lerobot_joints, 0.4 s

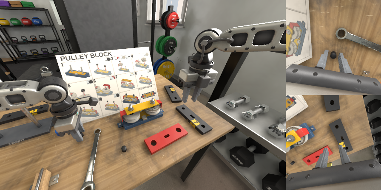R joints 125 38 -122 97 -64 79 -142, 459 -191 122, 0 0 -100, 18 -98 0, 32. L joints 100 62 -107 121 91 -81 -15, 373 246 13, 0 0 -100, -96 -30 0, 32. Torso joints 229. Base. Head 0 36. Camera 128 -1 379, 81 0 -58, -1 -100 0
{"right_j1.pos": 124.9, "right_j2.pos": 38.1, "right_j3.pos": -121.7, "right_j4.pos": 96.7, "right_j5.pos": -63.9, "right_j6.pos": 79.5, "right_j7.pos": -141.9, "right_grip.pos": 29, "left_j1.pos": 100.5, "left_j2.pos": 62.2, "left_j3.pos": -106.7, "left_j4.pos": 120.5, "left_j5.pos": 90.7, "left_j6.pos": -81.1, "left_j7.pos": -15.2, "left_grip.pos": 29, "t1.pos": 229.3, "forward.pos": 0.0, "left.pos": 0.0, "turn_left.pos": 0.0, "pan.pos": -0.3, "tilt.pos": 35.7}

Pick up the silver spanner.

{"right_j1.pos": 125.1, "right_j2.pos": 36.8, "right_j3.pos": -120.9, "right_j4.pos": 98.5, "right_j5.pos": -63.6, "right_j6.pos": 78.9, "right_j7.pos": -139.0, "right_grip.pos": 32, "left_j1.pos": 101.7, "left_j2.pos": 62.4, "left_j3.pos": -105.7, "left_j4.pos": 120.7, "left_j5.pos": 92.2, "left_j6.pos": -82.6, "left_j7.pos": -15.3, "left_grip.pos": 29, "t1.pos": 229.3, "forward.pos": -0.2, "left.pos": 0.0, "turn_left.pos": 0.0, "pan.pos": -0.2, "tilt.pos": 35.6}
